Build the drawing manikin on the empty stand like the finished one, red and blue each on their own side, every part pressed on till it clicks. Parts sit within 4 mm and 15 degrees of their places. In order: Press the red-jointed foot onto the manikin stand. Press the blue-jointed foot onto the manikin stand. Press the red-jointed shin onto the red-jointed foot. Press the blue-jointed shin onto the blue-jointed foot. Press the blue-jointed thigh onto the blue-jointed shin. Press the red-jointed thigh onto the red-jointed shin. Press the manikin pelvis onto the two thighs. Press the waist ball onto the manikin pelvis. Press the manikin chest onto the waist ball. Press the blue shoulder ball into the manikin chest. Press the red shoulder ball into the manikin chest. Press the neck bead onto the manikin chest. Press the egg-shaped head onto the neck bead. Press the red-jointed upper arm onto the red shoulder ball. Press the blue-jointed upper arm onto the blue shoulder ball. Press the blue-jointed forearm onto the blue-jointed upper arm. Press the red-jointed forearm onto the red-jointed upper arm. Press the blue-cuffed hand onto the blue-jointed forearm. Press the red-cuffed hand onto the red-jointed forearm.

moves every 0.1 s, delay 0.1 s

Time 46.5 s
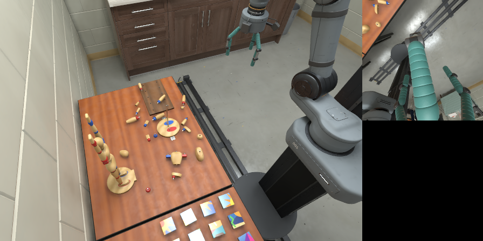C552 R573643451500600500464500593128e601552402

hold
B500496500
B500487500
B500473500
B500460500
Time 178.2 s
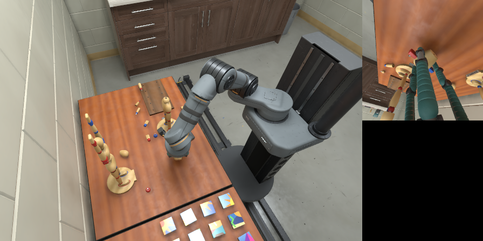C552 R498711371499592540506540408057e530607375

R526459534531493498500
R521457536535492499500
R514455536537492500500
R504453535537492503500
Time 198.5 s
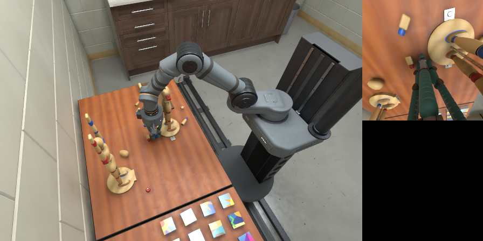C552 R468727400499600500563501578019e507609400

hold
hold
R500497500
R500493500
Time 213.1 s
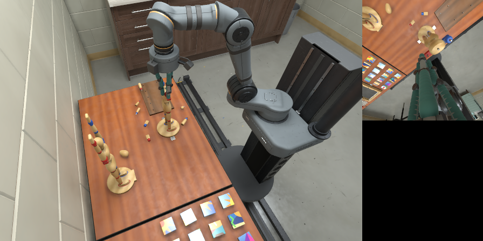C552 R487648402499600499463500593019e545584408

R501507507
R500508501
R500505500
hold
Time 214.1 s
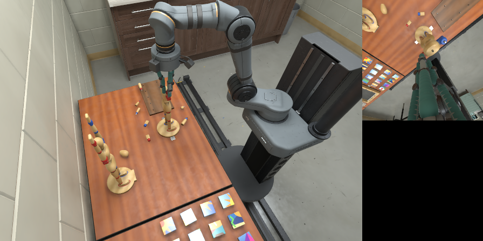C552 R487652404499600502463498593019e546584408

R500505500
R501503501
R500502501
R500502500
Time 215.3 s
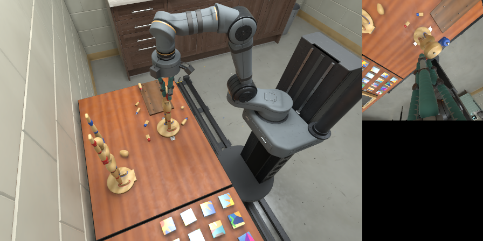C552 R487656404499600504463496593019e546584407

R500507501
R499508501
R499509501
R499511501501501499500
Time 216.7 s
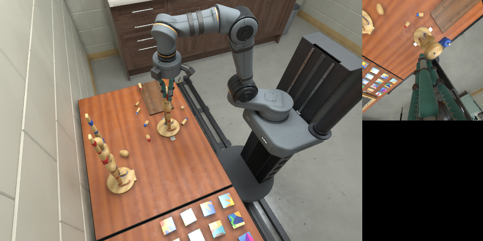C552 R487657404499600504463495593018e546584407

hold
R499507502
R499505502
R499504502500501500500
hold
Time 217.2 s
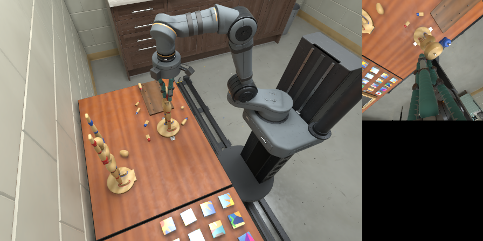C552 R487657404499600504463496593018e546584407

hold
hold
R499503501
R499501501
R499499501
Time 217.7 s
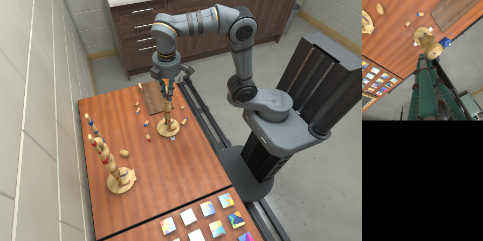C552 R487657404499600504464496593018e546584407

R500499501
R500499501
hold
hold
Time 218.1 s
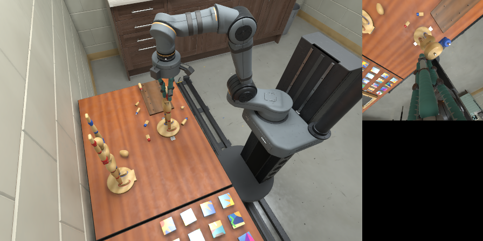C552 R487657404499600504464496593018e546584408

R500499500501500500523
hold
R500499500
hold
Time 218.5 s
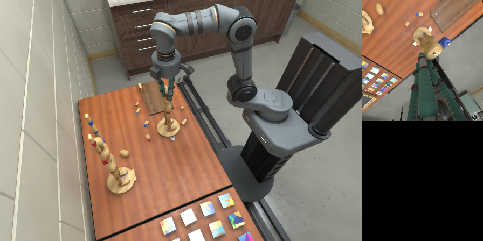C552 R487657404499600504464496593033e546584407

hold
hold
R500499500
R500496500
R500491500
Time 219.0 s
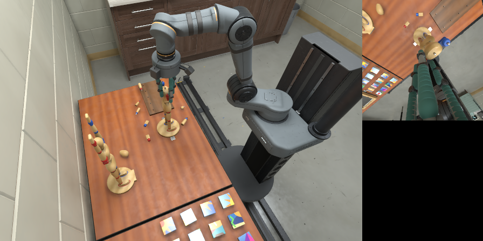C552 R487656404499600504464496593041e546584407

R500485499
R502483500500498500500
R506485502501496499500
R513492506501489498500
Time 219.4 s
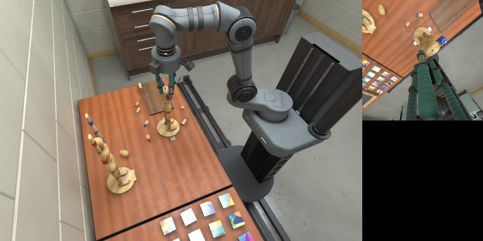C552 R488650404499600505462495592042e547584407

R520502512502481497500
R525513519503474496500
R527522523503469495500
R526528525502466494500
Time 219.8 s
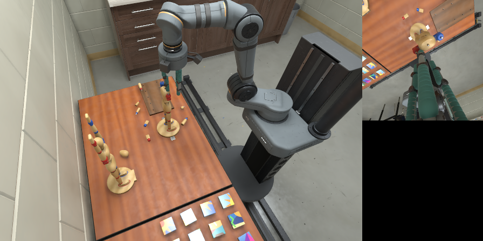C552 R497653410502600508435495576041e555582411

R523532527501466494500
R520536528499466494500
R516539529498466495500
R512542530498466495500
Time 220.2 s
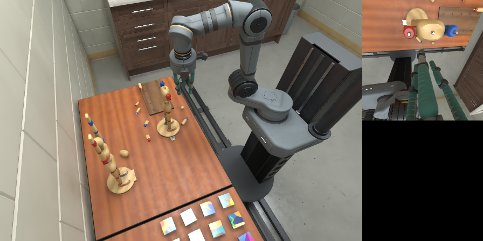C552 R507667422506599510406502534041e560582418

R508546531498466495500
R503549532497467496500
R499551533496469497500
R496552532496470497500
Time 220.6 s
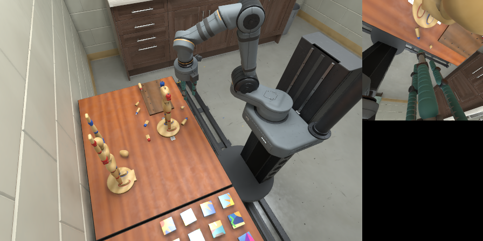C552 R510688435508599509402509484041e552584426

R492552531496472498500
R490548527497477499500
R491543522498483500500
R494534514499490501500
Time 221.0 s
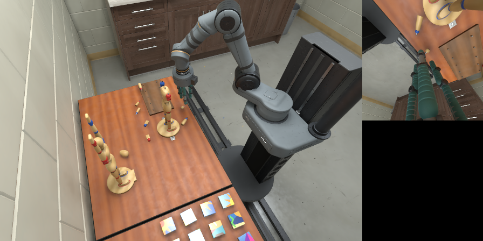C552 R507710447509599506415511448042e537593436

R496521507499496501500
R498510502500499501500
R499504501
hold
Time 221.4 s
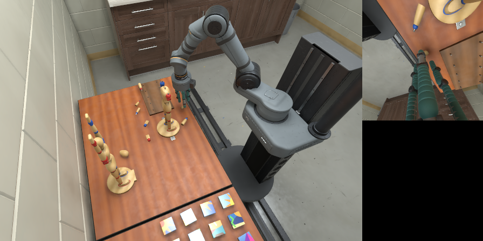C552 R506718450509599505419510443042e533596438

hold
hold
hold
R500506500499499501500
R500513500498497503500
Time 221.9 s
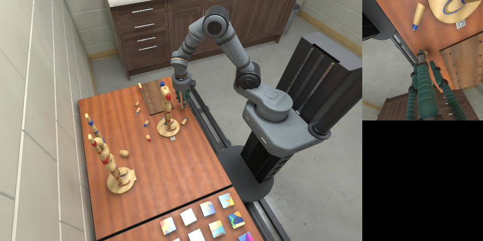C552 R506718450508600505419510443042e533597438

R500518501498497503500
R500519501
R501515500
R500509500
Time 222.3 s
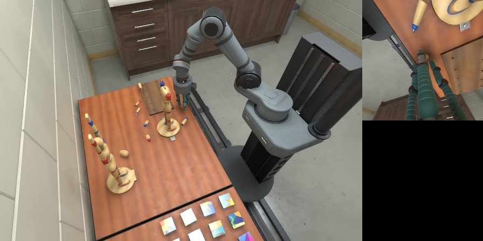C552 R506726450505600504420506440042e529600440

hold
R500501500
hold
hold
R500500500500499500477
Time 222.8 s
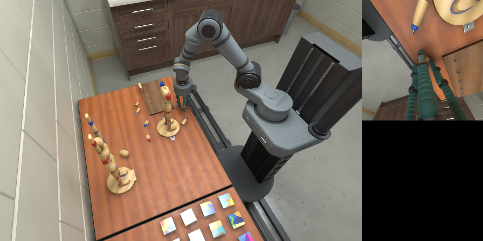C552 R506727450505600504420506440041e529601441

hold
hold
hold
hold
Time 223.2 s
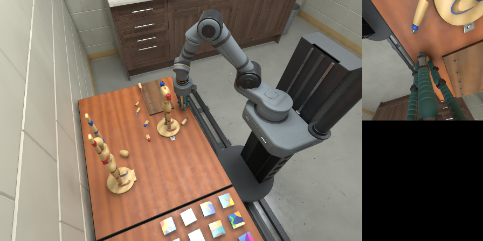C552 R506727450505600504421506439022e529601441

hold
R500499500
R500497500
R501493500
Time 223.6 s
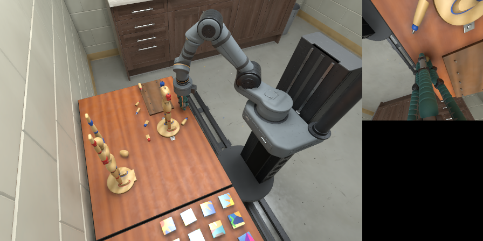C552 R506727450505600504421506439020e529601441

R501485500
R503478498
R512473493501497497500
R522471486502493494500e525482486
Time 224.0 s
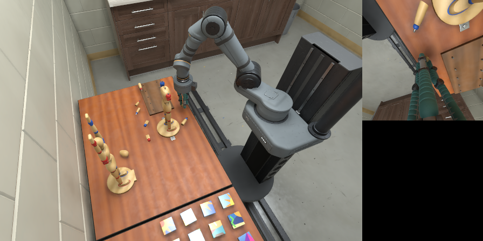C552 R508720450505600504421506439020e535595438

R534471478503488491500
R544472473505484488500
R548470470508480485500
R547468470510478484500
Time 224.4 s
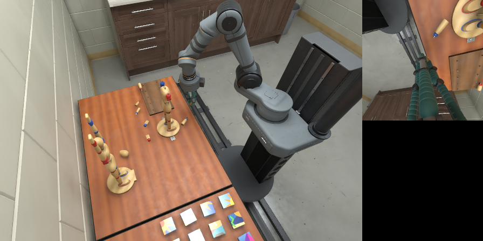C552 R523707440517598512436520426020e547587427

R542464472513477483500
R536461475516476483500
R525458477519476484500e504498464
R514456480522476486500e496501462
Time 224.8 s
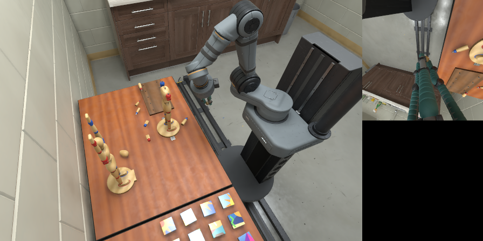C552 R539691428529587540472547417020e555583412

R500455482524476488500
R487456483525477492500
R472456482526478496500
R461457482527478500500
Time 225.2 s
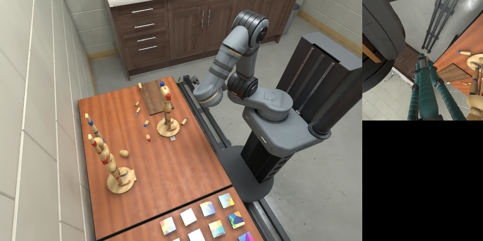C552 R537672421519563575507575435020e551584394

R453460482525479503500
R447463481523481506500
R443468481521483509500
R440472481519483511500
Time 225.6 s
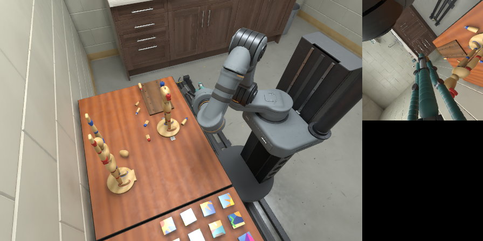C552 R516655413492534594516593467020e546589376

R440477484515484511500
R443482488512486511500
R452490497509489509500
R464498506506492506500
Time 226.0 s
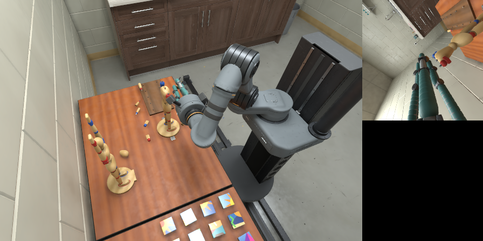C552 R492646408469512594506599489021e539594368

R478502510504495503500
R490504510
R496503505
R498501502
